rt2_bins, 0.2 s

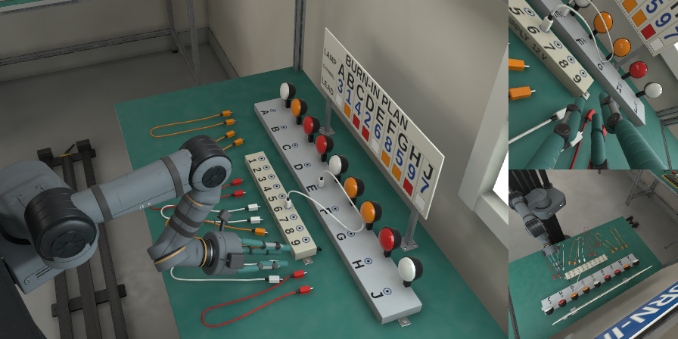R 480 -305 866, 83 -35 -44, 42 -15 90, 30. Base. Camera -146 -888 1945, 50 54 -68, 72 -69 -2

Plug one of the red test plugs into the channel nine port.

0 125 114 108 129 126 115 195 128 128 128
